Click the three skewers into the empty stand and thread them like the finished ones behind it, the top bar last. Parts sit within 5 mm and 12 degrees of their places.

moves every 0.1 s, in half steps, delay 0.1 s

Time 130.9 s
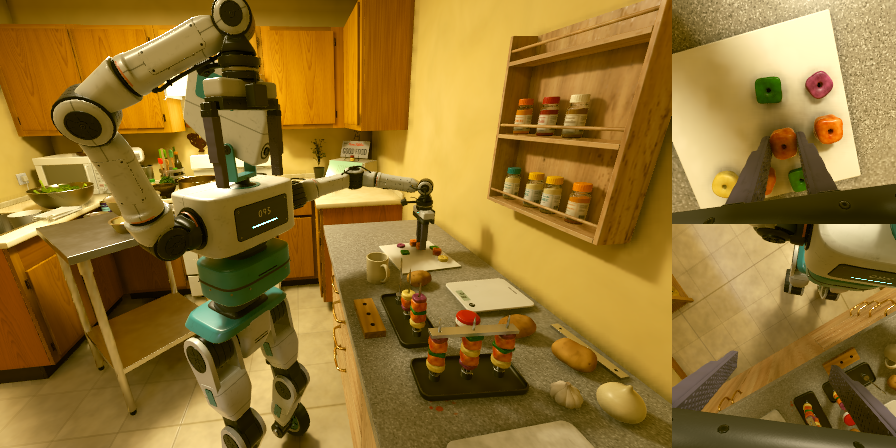C520 R459530396499600500553500585128e393498389 L590634553500600500491500600034e517562574

L492402480
L488404462
L482414444
L477426428
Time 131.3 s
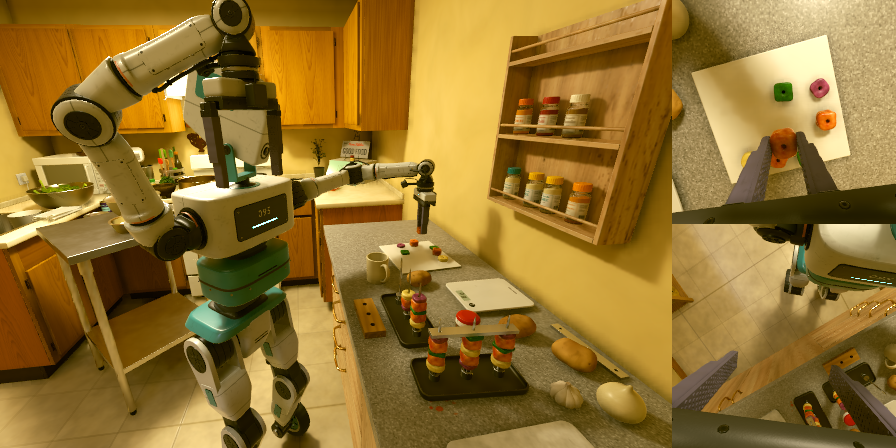C520 R459530396499600500553500585128e393498389 L587615547500600500491500600034e517559573

L471438418
L469452412500498500500e512474478
L469462406e512472474
L467470402e516474468
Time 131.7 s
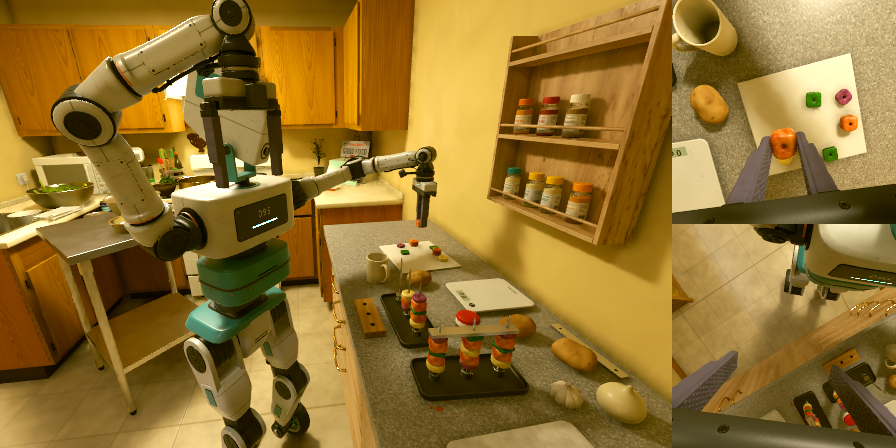C520 R459530396499600500553500585128e393498389 L581602529501600501490499599034e519554569

L465478402e518476464
L467484400
L467486400
L465490400
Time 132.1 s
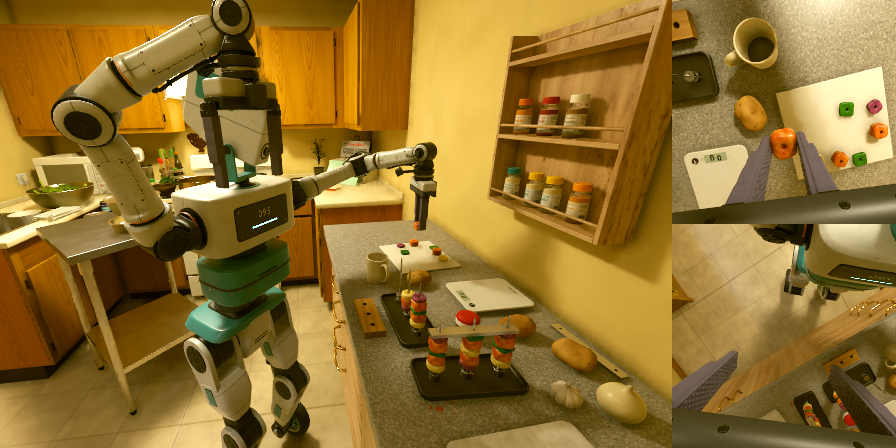C520 R459530396499600500553500585128e393498389 L572597504501600501490499599034e524547558

L465494398
L465498398e518476440
L467498398e514476438
L465500400498498500500e514480434
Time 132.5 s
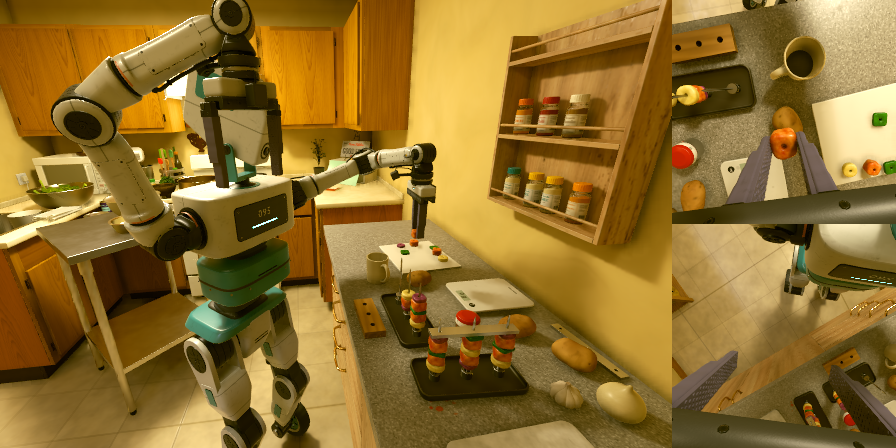C520 R459530396499600500553500585128e393498389 L565596481501600501490499599034e528542545

L465500400e513484428
L467500400e509486424
L467500398e505486420
L465500398
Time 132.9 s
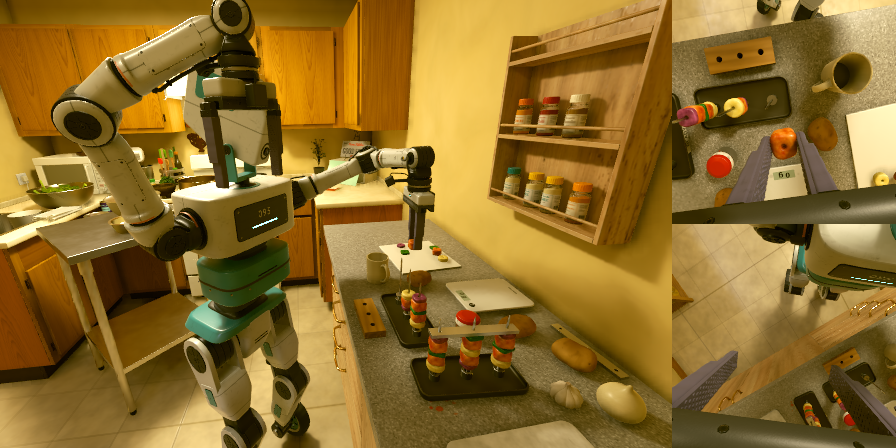C520 R459530396499600500553500585128e393498389 L557596458500600501489499599034e530539528

L467500402
L473504418
L478506438
L488504468
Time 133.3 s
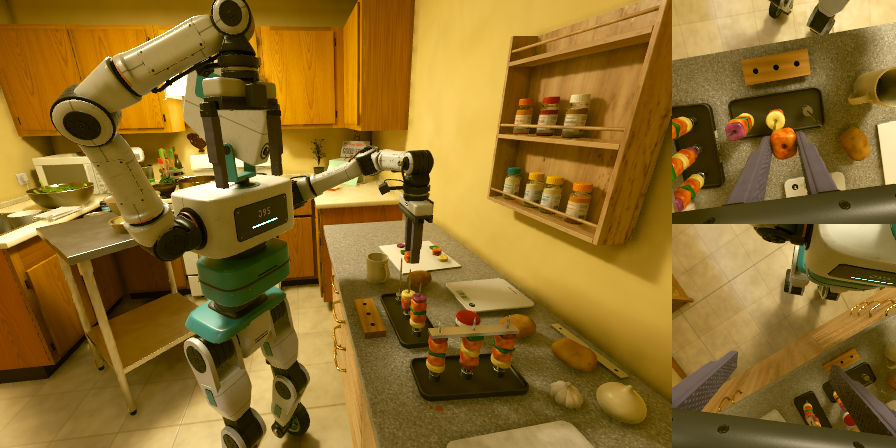C520 R459530396499600500553500585128e393498389 L550597440500600501489499599034e529538511

hold
L502500500
hold
L500502500
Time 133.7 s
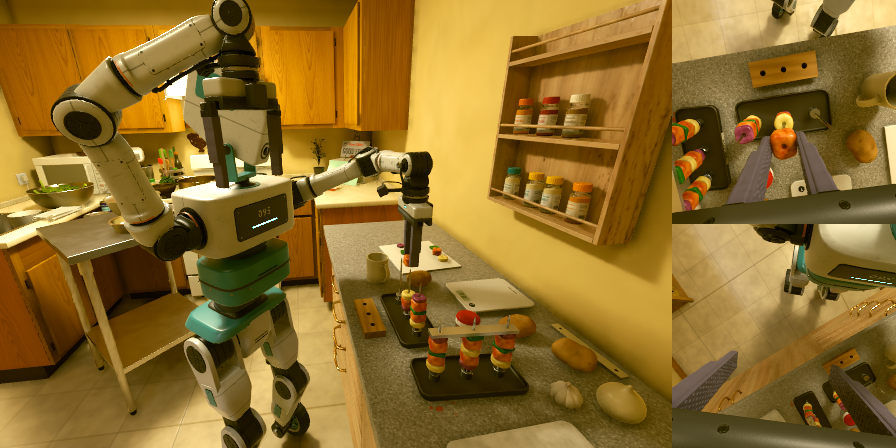C520 R459530396499600500553500585128e393498389 L550597439500600500489500599034e529538510

L500510502500498502500
L502518502
L502524500
L502528500
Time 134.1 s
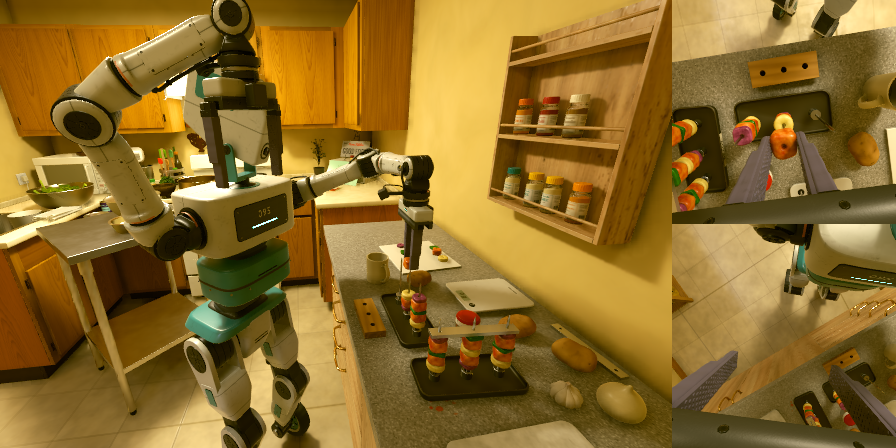C520 R459530396499600500553500585128e393498389 L550601439500600500488500599034e530540511

L500536500
L500546500
L500558500
L500564500e508522502
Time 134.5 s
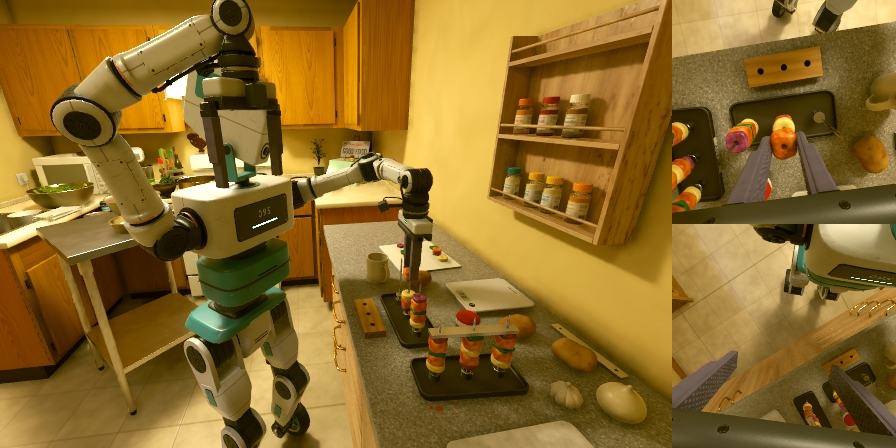C520 R459530396499600500553500585128e393498389 L550611439500600500488500599034e532544511

L500552500e504514506
L500534502
L500516500
hold
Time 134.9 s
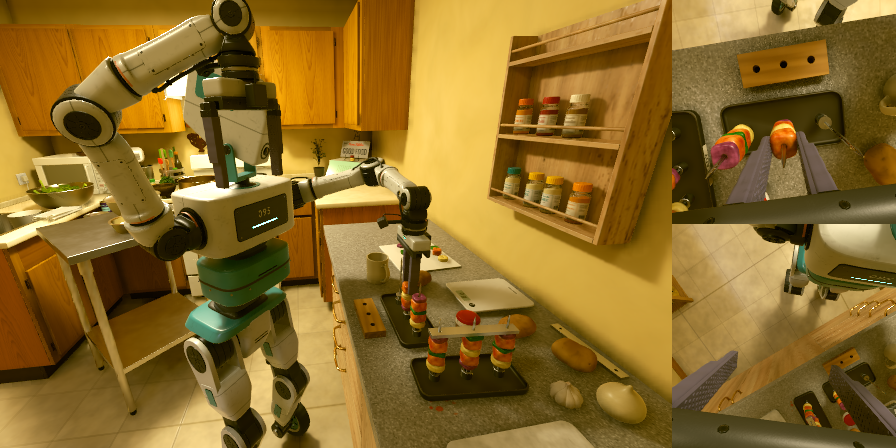C520 R459530396499600500553500585128e393498389 L550620439500600500488500599034e533547512

hold
hold
L500500500500500500512
hold
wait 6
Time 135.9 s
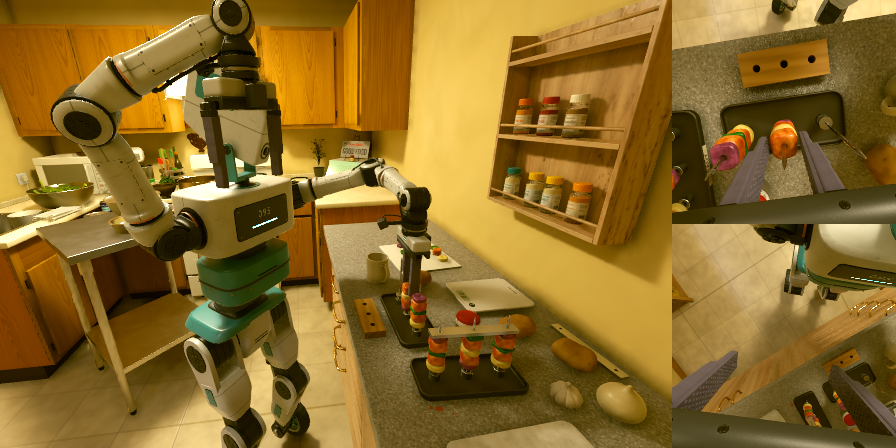C520 R459530396499600500553500585128e393498389 L550620439500600500488500599046e533547512

hold
hold
L500468500
L500436502
L506414508
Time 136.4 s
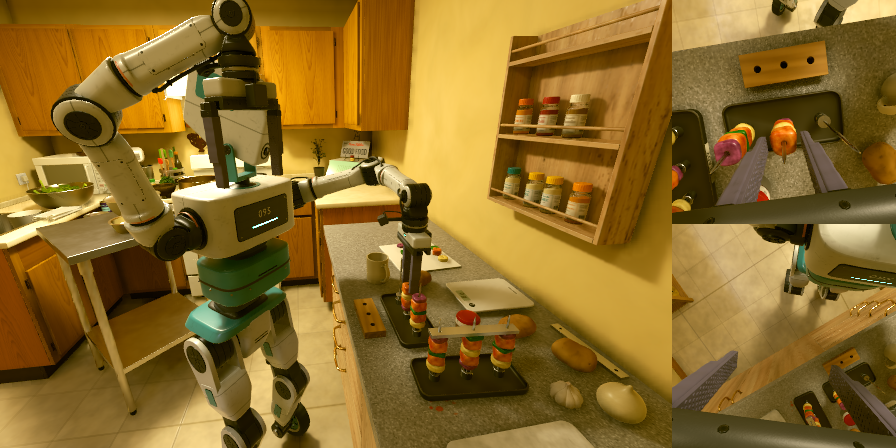C520 R459530396499600500553500585128e393498389 L551613439500600500488500599046e532544512

L514412518
L536440544
L555474570
L565494584500502500500e504502558
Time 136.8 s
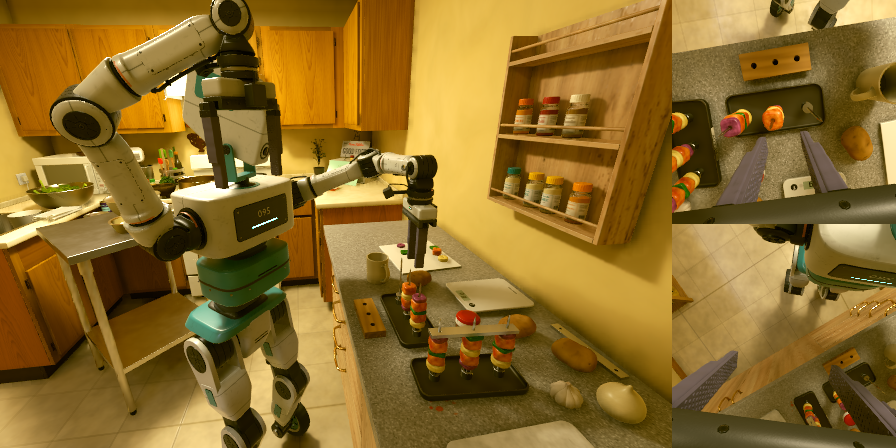C520 R459530396499600500553500585128e393498389 L558599448500600500488500599046e531541518

L563500588
L559500588500502500500
L555502590
L551502594502502500500
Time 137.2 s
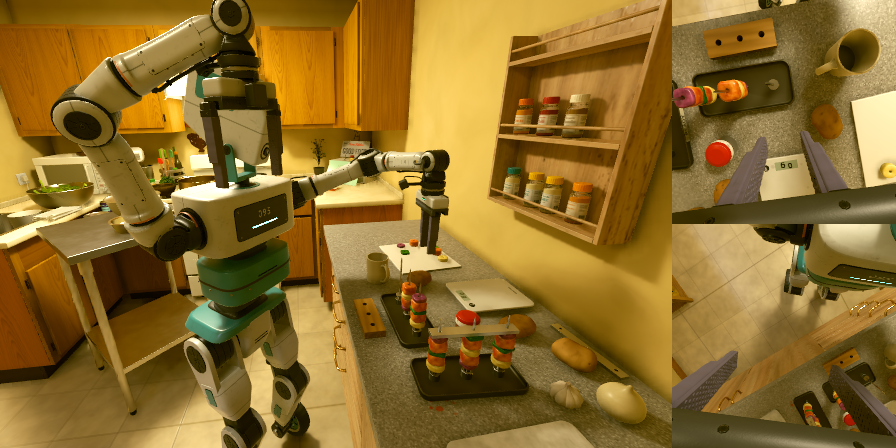C520 R459530396499600500553500585128e393498389 L571599468499600499489501599046e531543531

L547500596
L541500598
L533500600500502500500e488506558
L525500602e482504562
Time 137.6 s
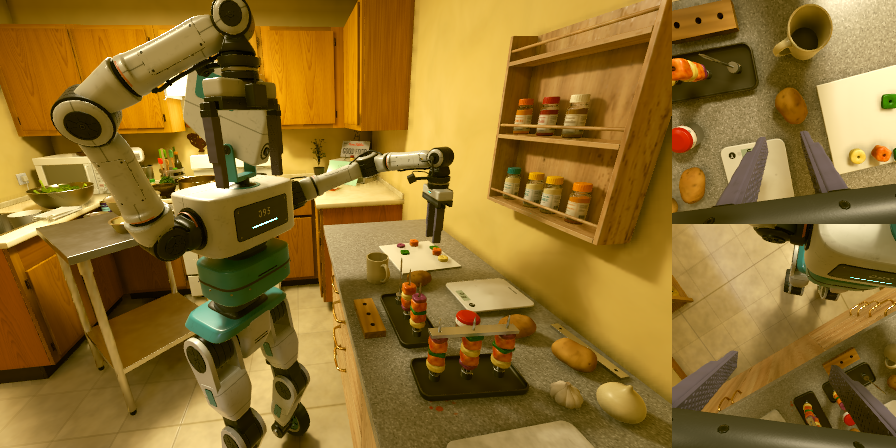C520 R459530396499600500553500585128e393498389 L580599490499600499491501600046e530545544

L517498604502502498500
L505500604502502498500
L493500604
L483502604500502500500
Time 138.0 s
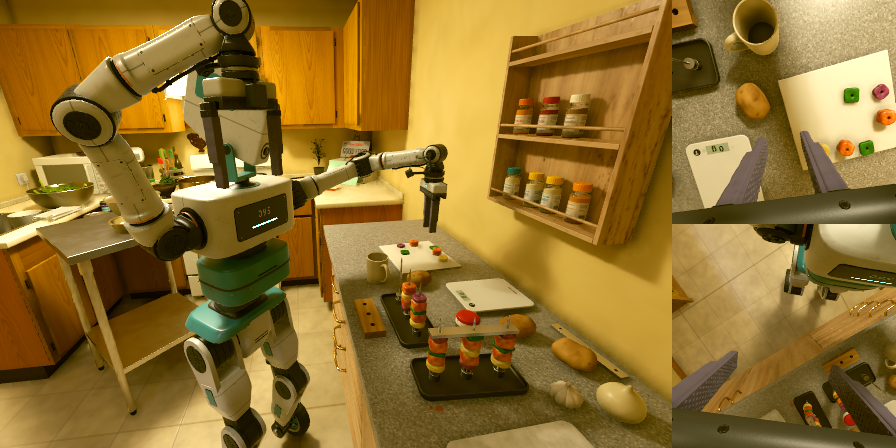C520 R459530396499600500553500585128e393498389 L582599513500600499492501600046e524549559

L475504604
L471514600502502502500
L471530596
L473550586
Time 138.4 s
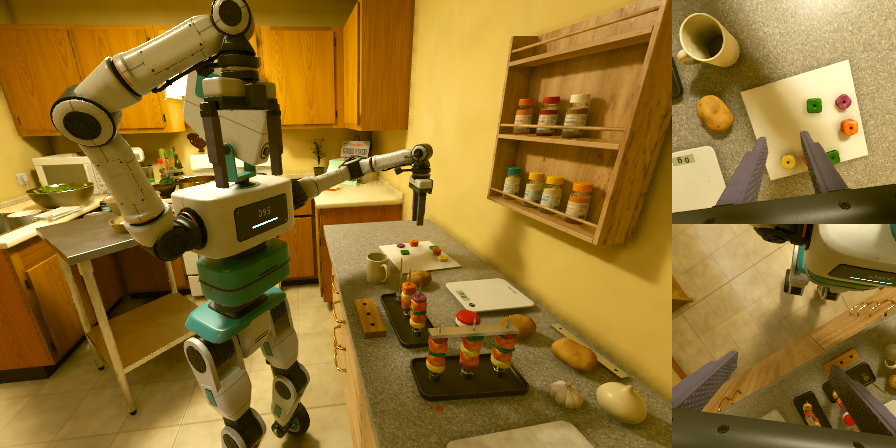C520 R459530396499600500553500585128e393498389 L576603536500600499494501600046e515557575

L477568572
L484586554
L490594536500502500500
L494584518
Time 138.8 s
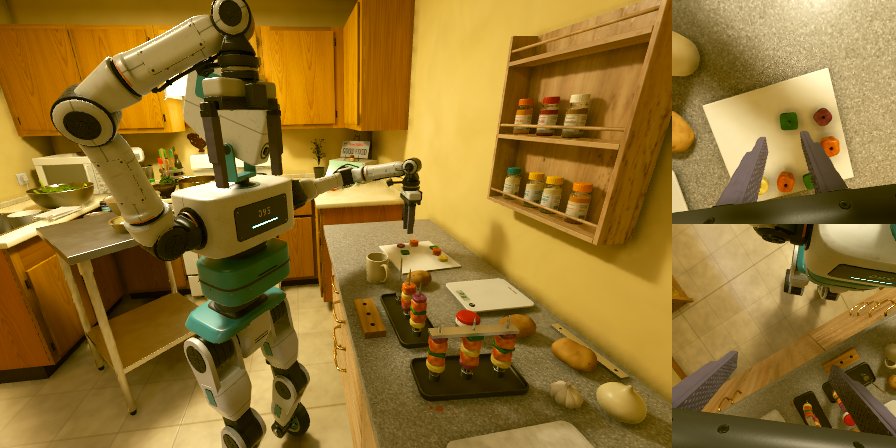C520 R459530396499600500553500585128e393498389 L572621548499600500494500600046e507566583

L496564508
L498536502
hold
hold
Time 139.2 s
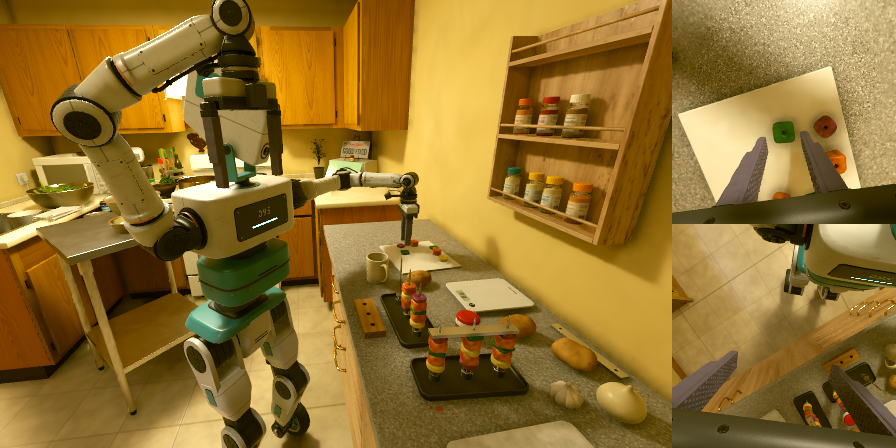C520 R459530396499600500553500585128e393498389 L572630549500600500495500600046e506568584

hold
hold
L502526500
L502552500502502498500
L500554500
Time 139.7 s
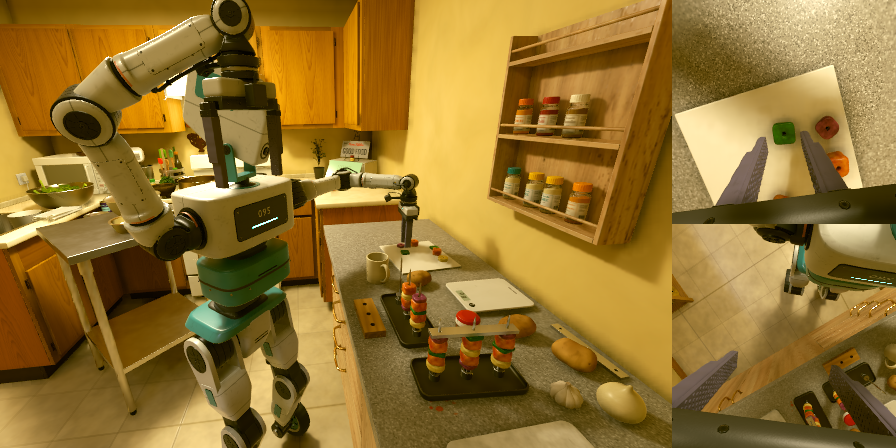C520 R459530396499600500553500585128e393498389 L572636549500600500495500600046e506568584

L498542500500500500497
L500524500
L500510500
L500502500
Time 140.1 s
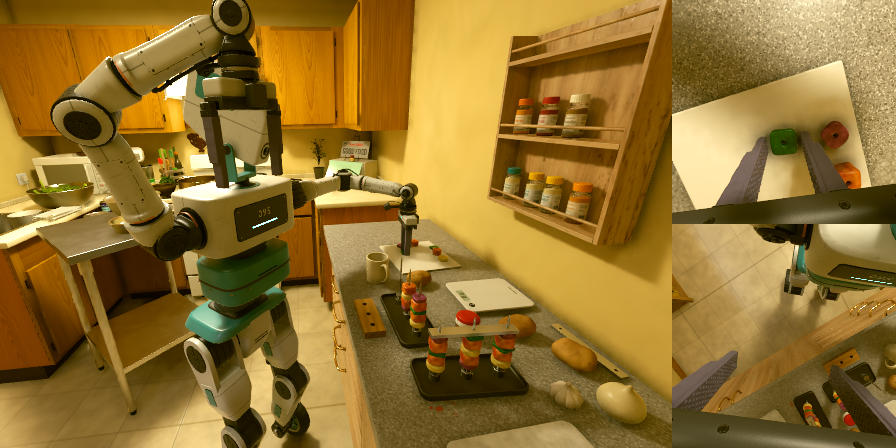C520 R459530396499600500553500585128e393498389 L572642549500600500495500600043e506568584

L500500500500500500497
hold
L500500500500500500497
hold
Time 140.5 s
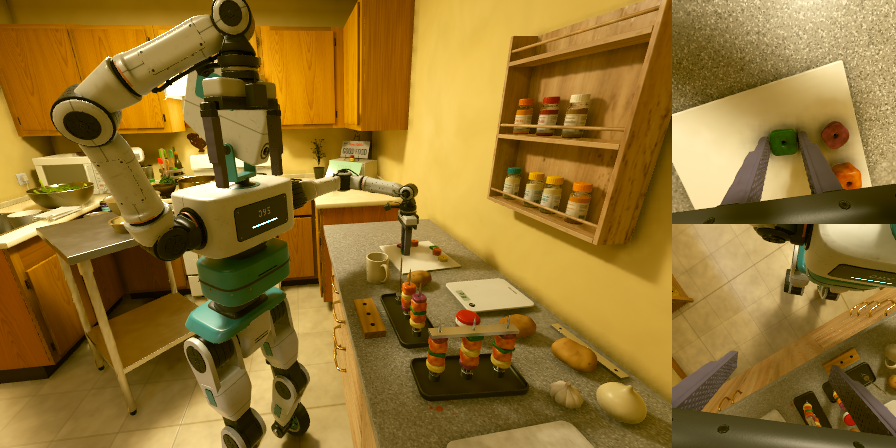C520 R459530396499600500553500585128e393498389 L572642549500600500495500600037e506568584

L500500500500500500497
hold
L500500500500500500497
hold
L500496500
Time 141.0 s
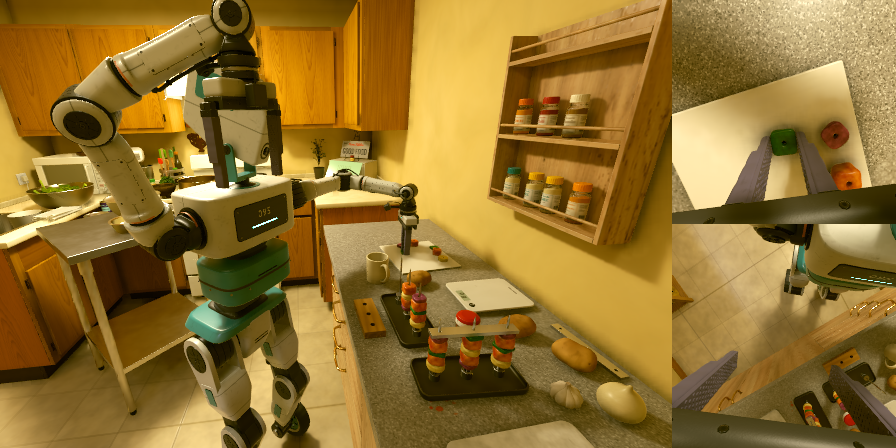C520 R459530396499600500553500585128e393498389 L572642549500600500495500600034e506568584

L500472500
L500442498
L498418492
L496406484
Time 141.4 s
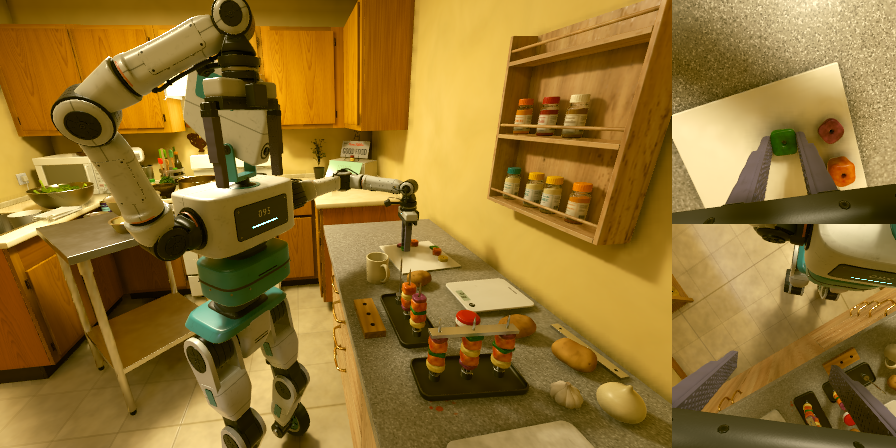C520 R459530396499600500553500585128e393498389 L572633549500600500495500600034e506568584

L494406468
L490414452e520472480
L488426436500498500500e526466474
L487436424e528462470
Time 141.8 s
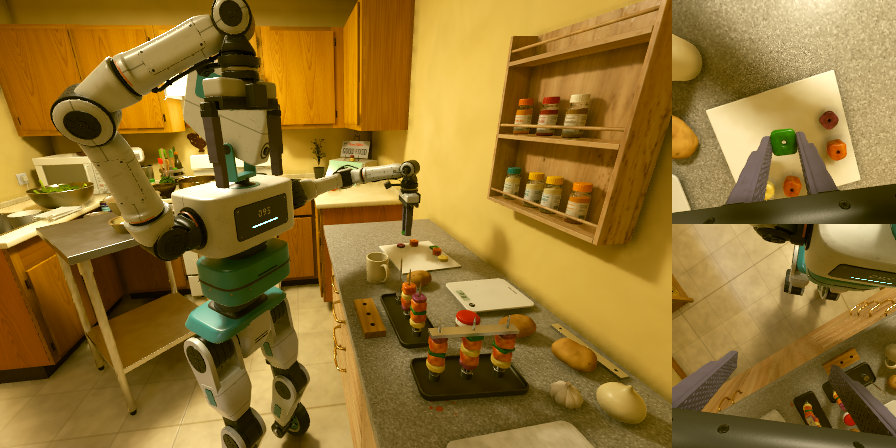C520 R459530396499600500553500585128e393497389 L570613541501600500495500600034e510562581

L483450416
L483458410500498502500
L483468406
L481476404500498500500
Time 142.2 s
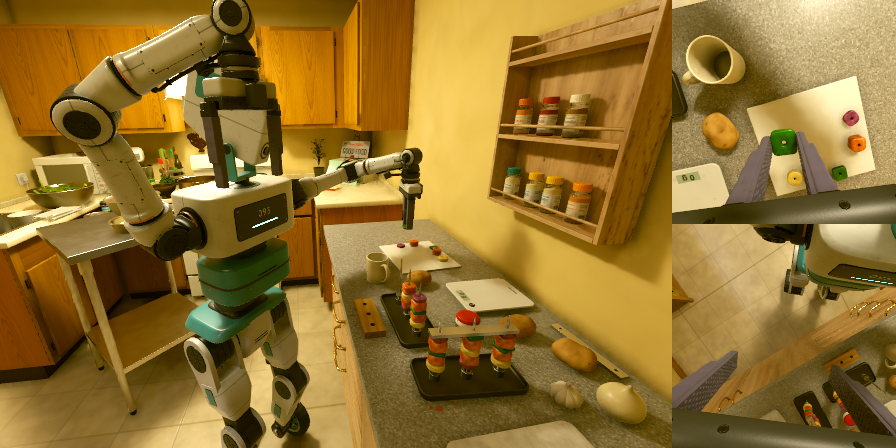C520 R459530396499600500553500585128e393498389 L567602522500600501493499600034e517554572

L481482402
L481486402498498500500e526464446
L481490400e524464442
L481492400498498500500e524470438
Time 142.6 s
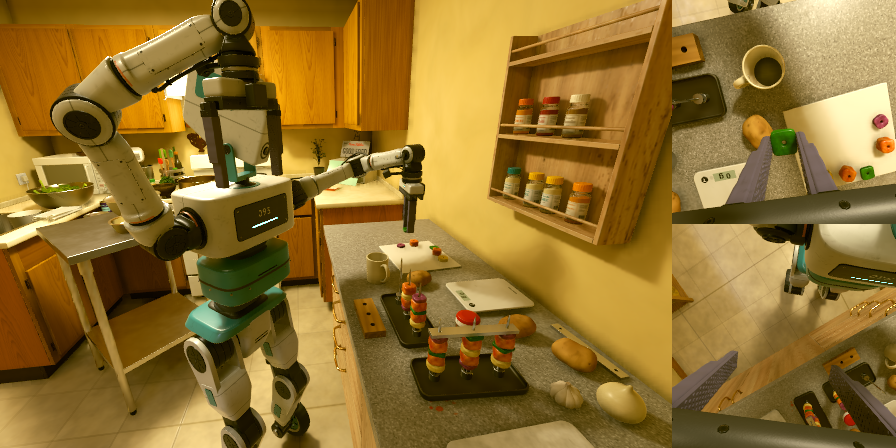C520 R459530396499600500553500585128e393498389 L562598500500600501492499600034e523546559

L481496400498498500500e525474432
L481498402500498500500e521474428
L481500400500498500500
L481502400498498500500
